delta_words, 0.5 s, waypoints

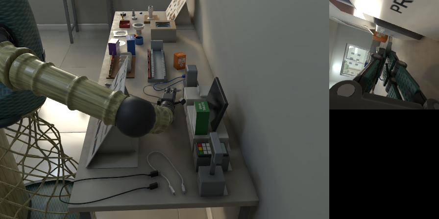R 40 813 1303, 13 7 99, 2 100 -8, 8. Base. Camera 853, 1 58 82, 100 -1 0

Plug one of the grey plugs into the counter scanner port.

R right 6 away 2 tipaway 0 close 2 B500500500
